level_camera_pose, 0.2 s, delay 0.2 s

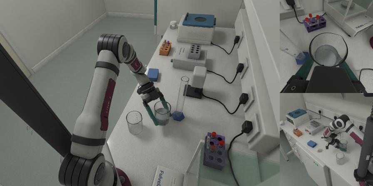R 65 592 402, 40 70 -58, -82 0 -57, 68. Camera 658, -5 72 69, 100 7 0
R516648351540570442418500443068

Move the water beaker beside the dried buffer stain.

R509650370556571457439500421058
